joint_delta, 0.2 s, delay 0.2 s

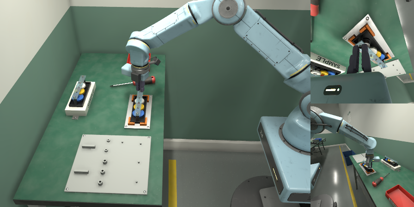R joints 32 53 24 76 -41 65 -83, 649 -195 62, 0 0 -100, -89 46 0, 7. Torso joints 440. Base. Camera 555 698 741, 3 -76 -65, -100 -4 0

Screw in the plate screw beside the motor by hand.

R437488388492613483943493
